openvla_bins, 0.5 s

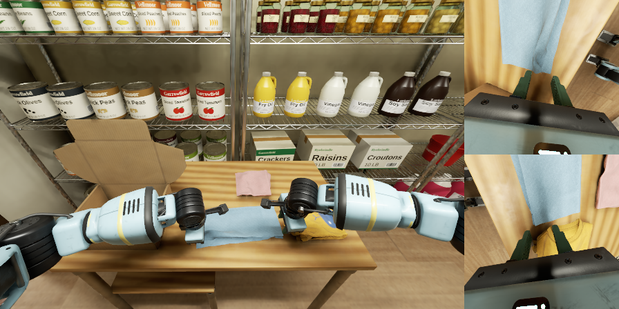R 180 241 625, -2 64 77, -9 -76 64, 43. L -109 262 602, -2 64 76, 8 76 -64, 40. Base. Head 0 36. Camera 1451, 0 -81 -58

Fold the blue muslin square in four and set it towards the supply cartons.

128 128 128 128 128 128 99 128 128 128 128 128 128 93 198 108 129 128 128
